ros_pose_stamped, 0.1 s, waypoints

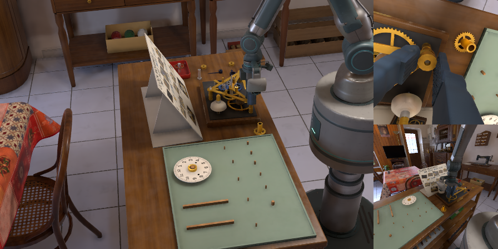R 411 -14 97, -1 11 -99, -10 99 11, 24. Base. Camera 555 1607 1242, 5 -79 -61, -100 -3 -5
pose: {position: {x: 0.4111, y: -0.0136, z: 0.0975}, orientation: {x: 0.050, y: -0.997, z: -0.053, w: 0.003}}
gripper: {position: 0.0239}
base: {forward: 0.0000, left: 0.0000, turn_left: 0.000}

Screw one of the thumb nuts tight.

pose: {position: {x: 0.4155, y: -0.0151, z: 0.0974}, orientation: {x: -0.202, y: -0.978, z: -0.052, w: -0.010}}
gripper: {position: 0.0000}
base: {forward: 0.0003, left: 0.0008, turn_left: 0.000}
